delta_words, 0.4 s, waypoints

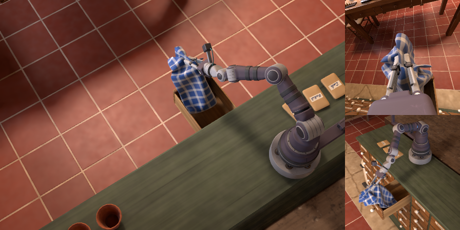R 18 1469 893, -60 52 61, 71 0 70, 6. Camera 2452, -3 91 42, 100 3 0

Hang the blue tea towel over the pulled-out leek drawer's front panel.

R right 5 down 40 away 28 tipaway 1 tipleft 1 close 1
